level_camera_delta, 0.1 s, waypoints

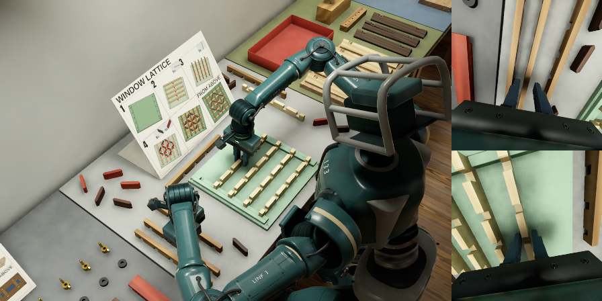R 35 1133 991, 0 100 0, -79 0 61, 22. L -119 1103 669, 0 100 0, 62 0 79, 28. Base. Camera 1161, -1 74 67, 100 1 0

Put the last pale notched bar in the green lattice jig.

R500481500500500500500 L500499501 B500500500
